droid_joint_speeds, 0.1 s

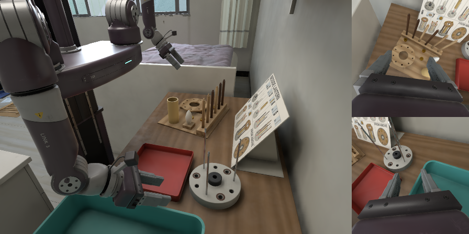R joints 32 36 88 48 -83 -53 -170, 426 -209 166, 57 57 -59, 71 -71 -1, 55. L joints 101 28 39 115 94 43 -1, 160 477 287, 66 15 -73, 24 -97 1, 94. Torso joints 888. Base. Camera 630 -494 598, -40 76 -52, 90 44 -4

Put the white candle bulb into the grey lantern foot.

[0.00, 0.00, 0.00, 0.00, 0.00, 0.00, 0.00, 0.41, 0.00, 0.00, 0.00, 0.00, 0.00, 0.00, 0.00, 0.00, 0.000, -0.002, -0.135, -0.28]
